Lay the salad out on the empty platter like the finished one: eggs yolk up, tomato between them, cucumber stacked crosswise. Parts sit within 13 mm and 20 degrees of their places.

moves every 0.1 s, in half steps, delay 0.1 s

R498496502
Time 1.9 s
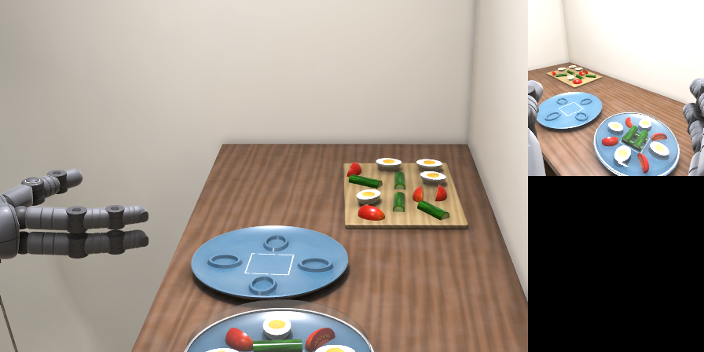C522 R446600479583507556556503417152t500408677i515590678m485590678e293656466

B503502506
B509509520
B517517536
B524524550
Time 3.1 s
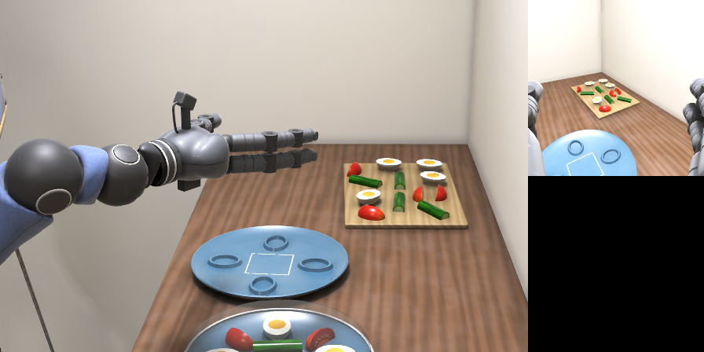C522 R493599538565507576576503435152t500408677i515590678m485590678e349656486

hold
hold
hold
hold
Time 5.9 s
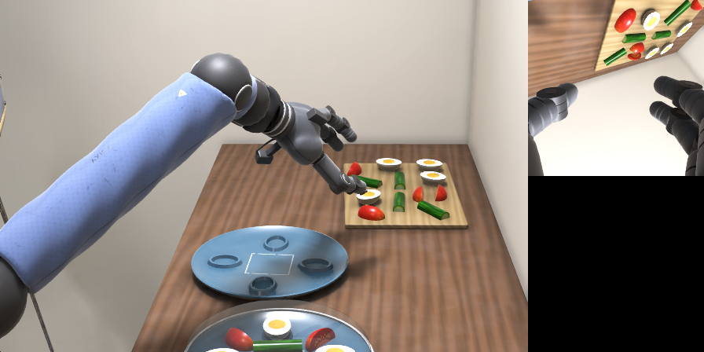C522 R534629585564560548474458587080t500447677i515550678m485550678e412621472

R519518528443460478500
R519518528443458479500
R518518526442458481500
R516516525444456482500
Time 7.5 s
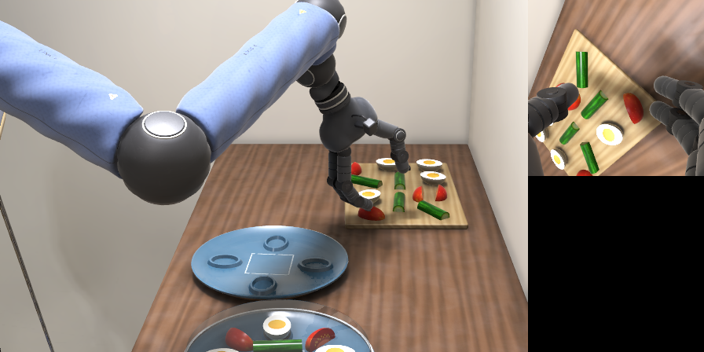C522 R550647607545589511428543446080t500447677i515550678m485550678e467587502

R520510536459442505500e555430557
R521510542459440505500e555432567
R522510547458438507500e554436575
R525512551462440509500e553432587
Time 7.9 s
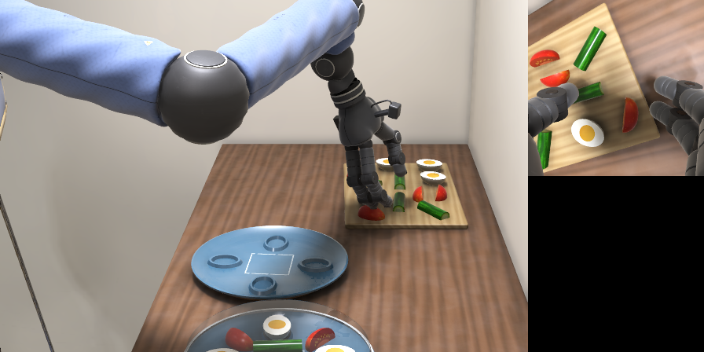C522 R555650616538592501461517409080t500447677i515550678m485550678e479572517

R528512556466444510500e549422588
R529508554472452507500e541424587
R526502545483466505500e528438568
R517500531491478503500e515464539
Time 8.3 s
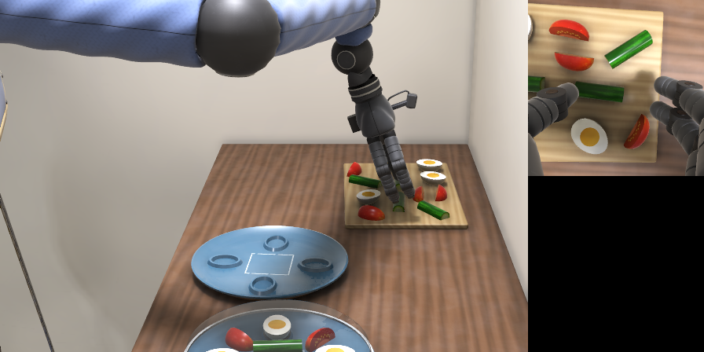C522 R562653627533594494495495400080t500447677i515550678m485550678e488555535

R505498515e506488513
hold
hold
hold
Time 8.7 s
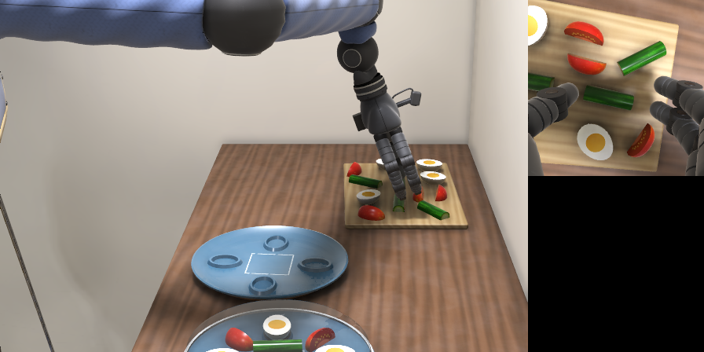C522 R563653628534594494500494400080t500447677i515550678m485550678e489553537

hold
hold
R495494503
R495494505
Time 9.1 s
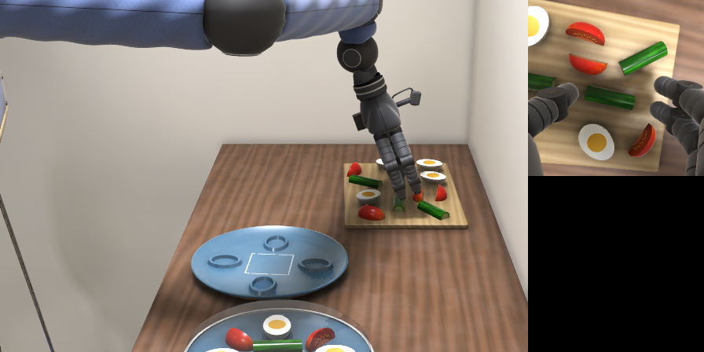C522 R563653629534594494500494400080t500447677i515550678m485550678e489553537

hold
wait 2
R497498504
R495502505e505496505
R495506507e503490507
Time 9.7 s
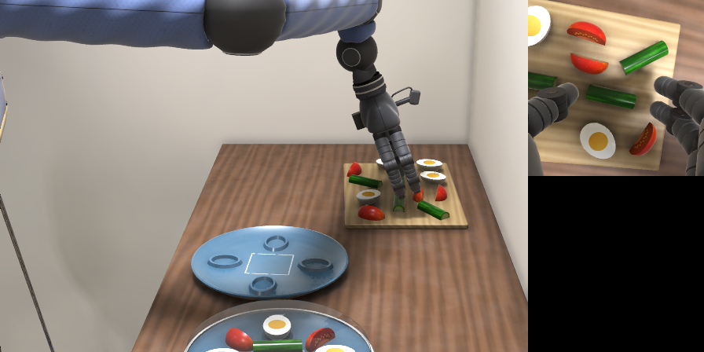C522 R562653629533594494499494400080t500447677i515550678m485550678e489552538

R497506508
R497508506e504490509
R496510501500502500500e503486509
R498506502e503490507
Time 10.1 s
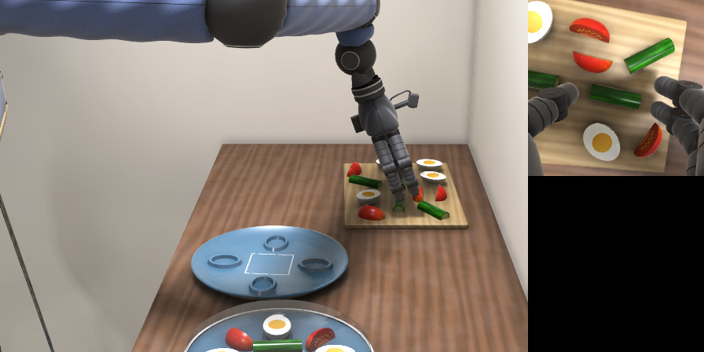C522 R562656630534594494499494400080t500447677i515550678m485550678e490549540

R498506502
R498508502
R498510500
R498508500e503492507
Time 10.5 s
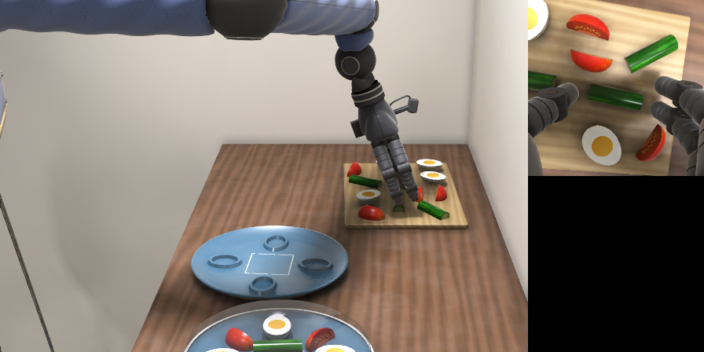C522 R562658630533594494499494400080t500447677i515550678m485550678e490549541

R498508502e503496507
R497504504e501506504
R496508501
R498508502
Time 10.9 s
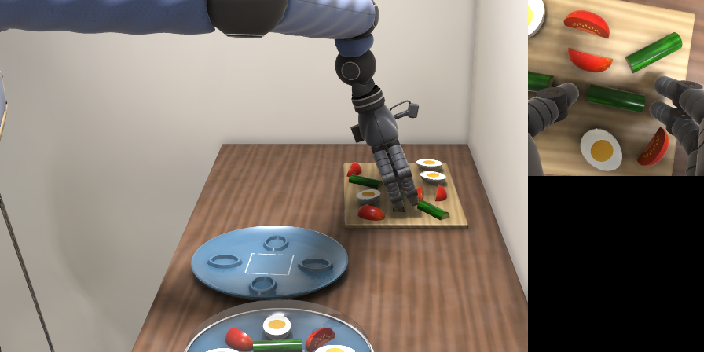C522 R562661630533594494499494400080t500447677i515550678m485550678e490548541

R498508502
R498508502
R498496502
hold
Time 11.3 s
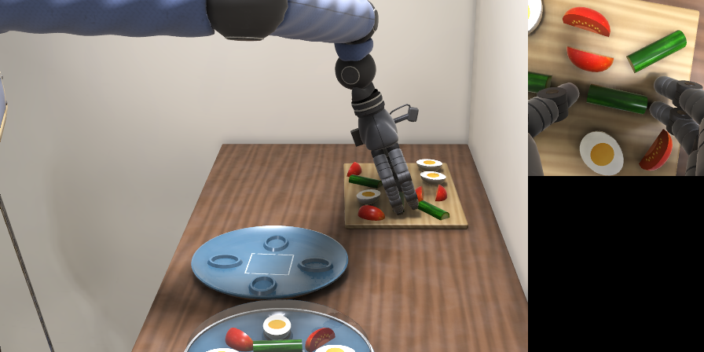C522 R562662631534594495499495400080t500448676i515550678m485551678e490549541

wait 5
R498498502
hold
hold
Rt500508500i500492500m500492500
Rt500512500i500488500m500488500
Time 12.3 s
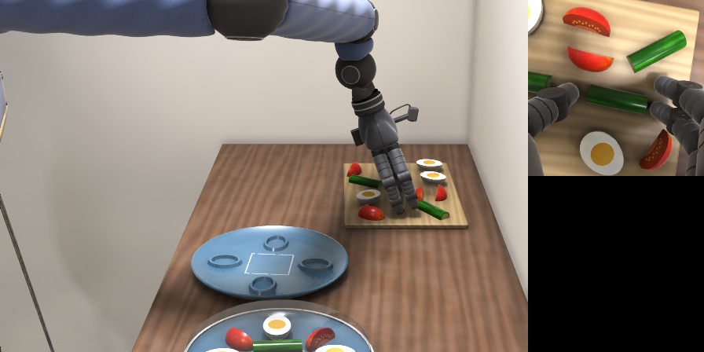C522 R562662631534594494499495400080t500448677i515550678m485551678e490549541

Rt500512500i500488500m500488500
Rt500502500i500498500m500498500
R498496502t500502499i500499499m500497499
hold
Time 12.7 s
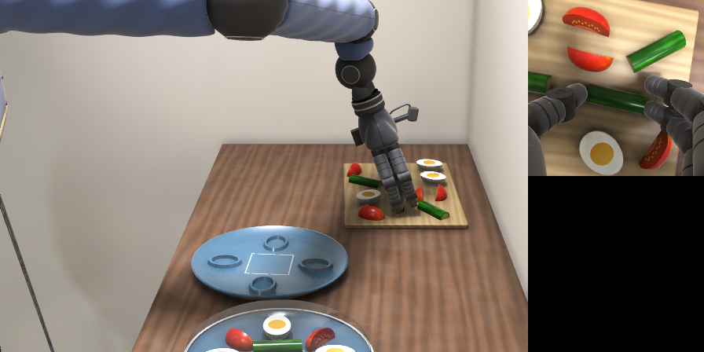C522 R562662630533594494499494400062t500457677i515540678m485543678e490549542

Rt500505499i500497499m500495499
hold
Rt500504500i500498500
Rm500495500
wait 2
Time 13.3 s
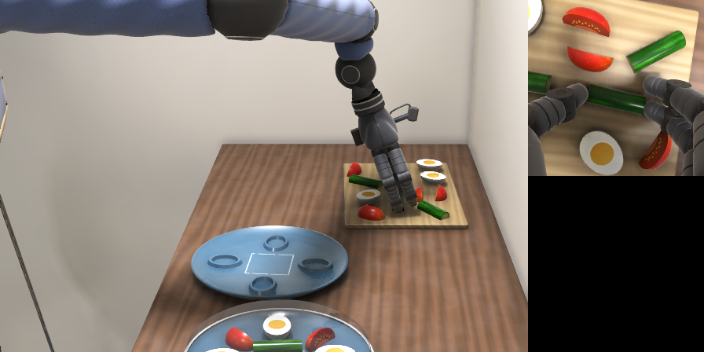C522 R562662631533594494499494400059t500458676i515538677m485542678e490549541

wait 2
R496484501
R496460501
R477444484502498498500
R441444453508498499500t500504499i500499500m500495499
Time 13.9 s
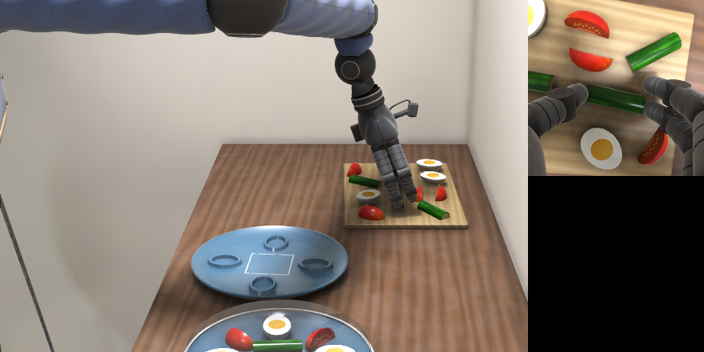C522 R561657630534594495499495400056t500460676i515538677m485540678e489545538

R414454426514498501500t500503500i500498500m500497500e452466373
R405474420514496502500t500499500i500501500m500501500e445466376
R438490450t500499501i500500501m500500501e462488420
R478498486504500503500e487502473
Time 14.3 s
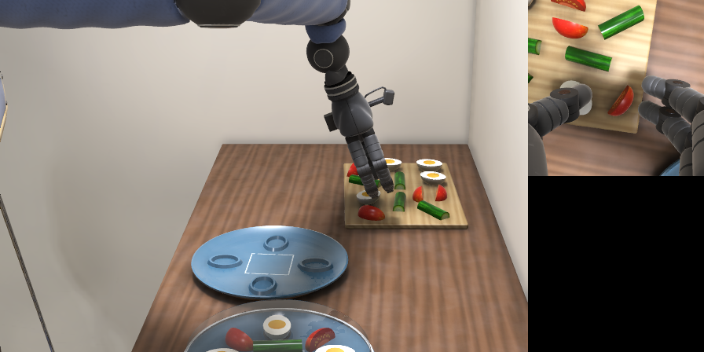C522 R544649615534594503501503400053t500462676i515537677m485537678e479539514

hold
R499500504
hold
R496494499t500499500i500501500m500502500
